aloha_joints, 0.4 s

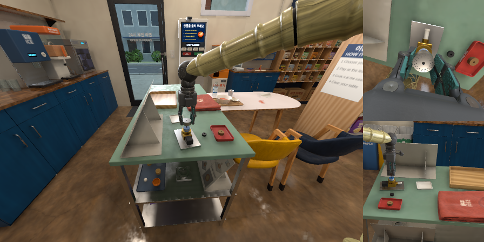R joints 146 20 43 103 -39 -67 43, 678 -38 127, 0 0 -100, 13 -99 0, 45. Torso joints 429. Camera 140 -2 442, 86 -1 -51, -2 -100 0
[2.553, 0.341, 0.759, 1.802, -0.685, -1.171, 0.745, 0.40, 0.429]

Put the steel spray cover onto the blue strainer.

[2.548, 0.339, 0.753, 1.808, -0.689, -1.159, 0.747, 0.31, 0.430]
